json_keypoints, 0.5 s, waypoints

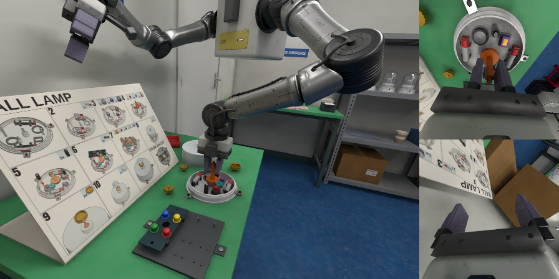R 661 185 403, 35 55 -76, -24 83 50, 94. L 346 320 74, 0 0 -100, -64 77 0, 25. Base. Camera 655 778 380, -49 -79 -36, -86 51 7
{"right": {"points": [620.0, 119.2, 493.9, 675.0, 137.7, 374.4, 647.8, 232.9, 431.0]}, "left": {"points": [345.9, 319.8, 193.6, 332.0, 336.8, 73.5, 360.5, 302.2, 73.6]}, "base": [0.0, 0.0, 0.000]}

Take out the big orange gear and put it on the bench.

{"right": {"points": [619.9, 119.2, 493.8, 675.0, 137.7, 374.3, 647.8, 232.9, 430.8]}, "left": {"points": [345.5, 319.8, 200.9, 336.5, 330.9, 80.8, 355.3, 308.0, 80.9]}}
